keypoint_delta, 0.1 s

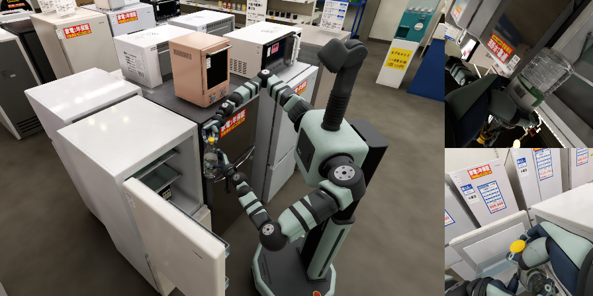R -52 678 863, 17 38 -91, -98 0 -18, 8, tips 13 23 103, 14 48 104, 5 40 53, -9 36 47. L -67 785 877, -94 0 33, -33 0 -94, 69, tips 13 0 105, 18 -86 105, 3 -79 105, -10 -79 102. Camera 1870, 0 63 77, 100 0 0

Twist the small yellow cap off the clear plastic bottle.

R501499500491500499507500502t505540477i506469481m500499501r500500500 L500500500502500505498500495t500498500i500499500m500505500r500505500
